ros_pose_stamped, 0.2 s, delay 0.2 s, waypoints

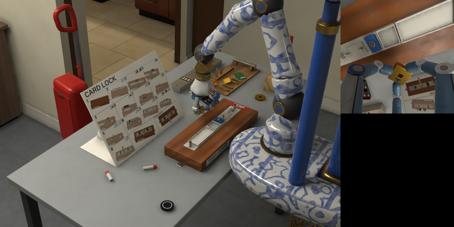R 419 -19 98, 1 -1 -100, 78 63 0, 32, tips 0 -18 131, 23 12 132, -25 14 132. Base. Camera -417 1313 1151, 49 -66 -56, -80 -60 0
pose: {position: {x: 0.4188, y: -0.0195, z: 0.0979}, orientation: {x: 0.430, y: 0.903, z: -0.002, w: 0.004}}
gripper: {position: 0.0325}
thumb: {thumb_x: 0.0000, thumb_y: -0.0177, thumb_z: 0.1310}
index: {index_x: 0.0233, index_y: 0.0123, index_z: 0.1320}
middle: {middle_x: -0.0252, middle_y: 0.0136, middle_z: 0.1317}
base: {forward: 0.0000, left: 0.0000, turn_left: 0.000}

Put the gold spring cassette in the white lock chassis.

pose: {position: {x: 0.4036, y: -0.0167, z: 0.0948}, orientation: {x: 0.698, y: 0.716, z: 0.001, w: 0.005}}
gripper: {position: 0.0174}
thumb: {thumb_x: 0.0000, thumb_y: -0.0173, thumb_z: 0.1305}
index: {index_x: 0.0133, index_y: 0.0110, index_z: 0.1270}
middle: {middle_x: -0.0153, middle_y: 0.0113, middle_z: 0.1276}
base: {forward: 0.0003, left: -0.0003, turn_left: 0.000}
